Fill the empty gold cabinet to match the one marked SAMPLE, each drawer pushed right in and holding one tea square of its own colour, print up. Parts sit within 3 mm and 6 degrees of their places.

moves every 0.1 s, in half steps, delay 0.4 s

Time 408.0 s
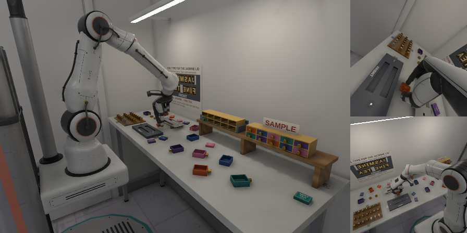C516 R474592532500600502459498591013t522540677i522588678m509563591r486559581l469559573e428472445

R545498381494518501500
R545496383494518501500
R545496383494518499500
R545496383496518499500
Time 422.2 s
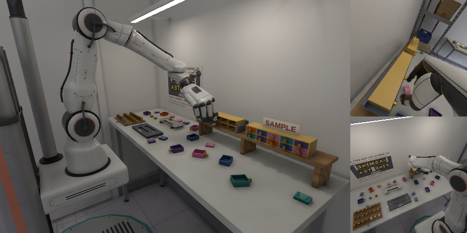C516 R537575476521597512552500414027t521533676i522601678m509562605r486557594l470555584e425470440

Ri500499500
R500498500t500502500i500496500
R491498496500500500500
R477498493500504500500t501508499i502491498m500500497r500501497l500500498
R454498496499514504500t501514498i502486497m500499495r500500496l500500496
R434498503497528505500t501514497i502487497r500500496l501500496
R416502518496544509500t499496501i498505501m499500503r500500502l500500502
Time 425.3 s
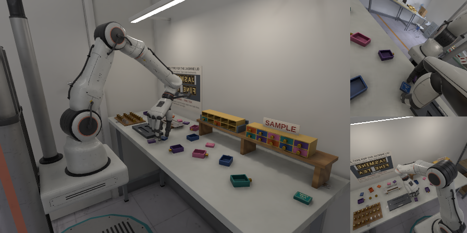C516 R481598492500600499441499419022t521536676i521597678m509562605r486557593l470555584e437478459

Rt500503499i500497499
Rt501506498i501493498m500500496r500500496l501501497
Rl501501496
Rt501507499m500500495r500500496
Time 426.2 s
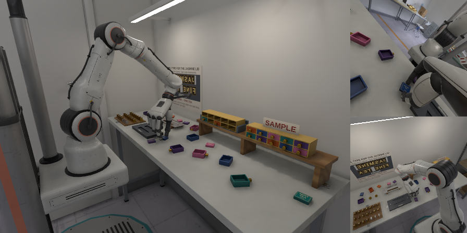C516 R480598492499600500441499419014t521540676i522588678m509563601r486557589l470556581e437478459

R501484496m500500496r500501496l500501497
R513474487500508500500m500500496l500501497
R532470468500522500500
R554476444500536500500m500501498r499502499
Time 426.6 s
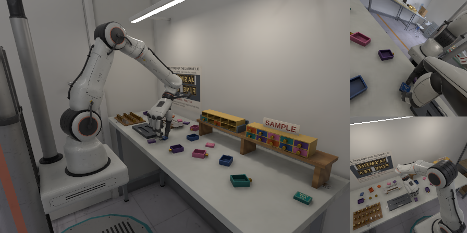C516 R481598492499600500441499419014t521540677i522588678m509563595r486558584l470558576e437478458

R572486426500548500500
R585494415500554500500
R588496411500556500500
R587496413500558500500
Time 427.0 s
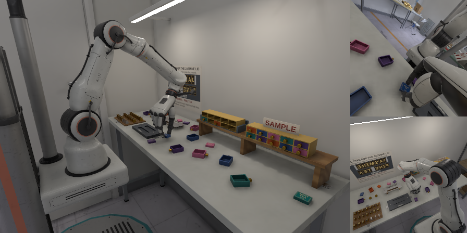C516 R485593487499600500433499426014t521541677i522588678m509563591r486559581l469559573e438477456

R587494413498556498500
R587496413498556498500
R585496413498556498500
R587498413499556496500
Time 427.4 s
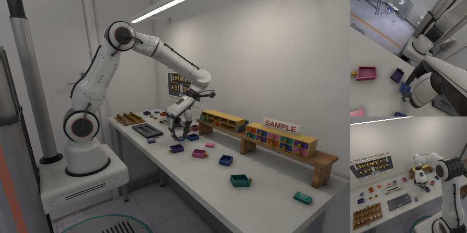C516 R504591469498600501408499460014t521541677i522588678m509564590r486560581l469559573e448480448

R587498413499556496500
R585498415499554496500
R582500420499552496500
R566500433499544496500t502507499
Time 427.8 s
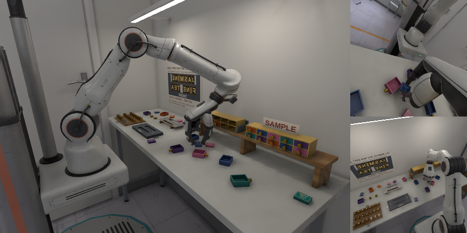C516 R524591450498600500400498503014t521541677i522588678m509564590r486560581l469559573e462487439

R545498455499530496500
R524496477499516496500
R510498494
R500498502499500496500
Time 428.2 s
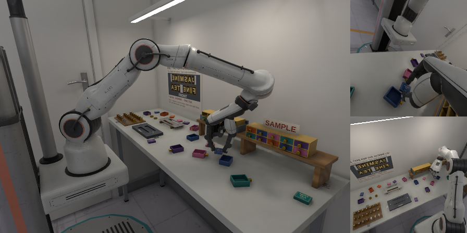C516 R542591432498600500410498544014t521541677i522588678m509564590r486560581l469559573e475497427

hold
hold
R493500496499496496500
R490504492499494496500
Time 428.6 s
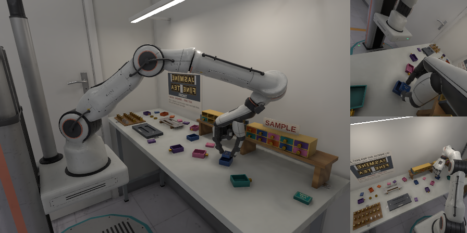C516 R547591427499600500416499554014t522541677i522589678m509564590r486560581l469559573e479502422

R489506493499496496500
R495508497
R496506499
R498504500t500505498i501496499
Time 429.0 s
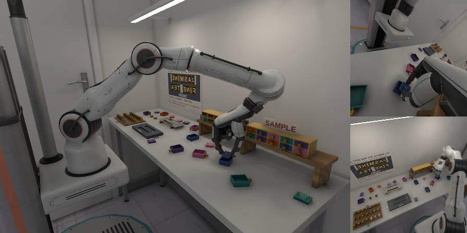C516 R547591426501600500415501553014t522541677i522589678m509564590r486560581l469559573e477500422

R496502499t500502500i500499500
R497500497t500499500i500501500
Rt500499500
Rt500498500i500502500
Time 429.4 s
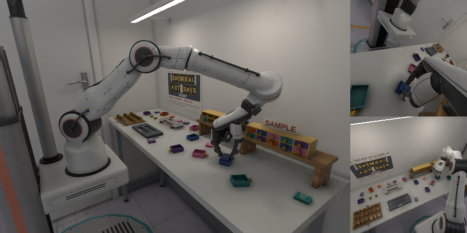C516 R546593425503600499414503551014t522541677i522589678m509564590r486560581l469559573e476499422

Rt500497500i500502500
Rt500495500i500506500m500499502r500499502l500499502
R498496500t500492500i500510500m500497505r500497504l501498505
Ri499509500m500499505r500498509l500498504
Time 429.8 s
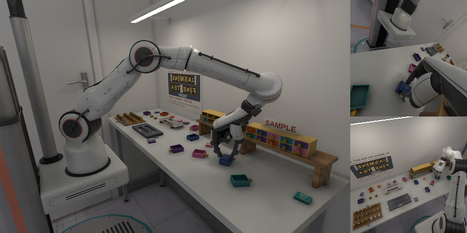C516 R545594425503600499414503551016t522539677i522590678m509564590r486560581l469559573e476499422

Rm500499510l502497505
Rt499499500m499500509r500499506l501497505
Ri500501500m499500508r500500503
Rr500500503l500500503
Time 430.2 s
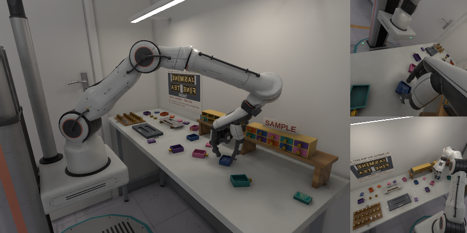C516 R545593425503600499414503551025t522533677i522598678m509562594r486558584l469557576e476499422

R496498501m500501502
R495498503r500500502l501501502
Rl501501502
Rm500500501
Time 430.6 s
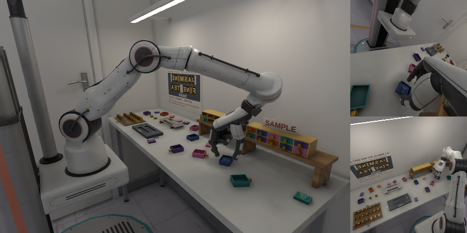C516 R545593425503600499414503551030t521531677i521602678m509561604r486557591l470554582e476499422

hold
hold
R505500507497500503500
R511502517494502507500
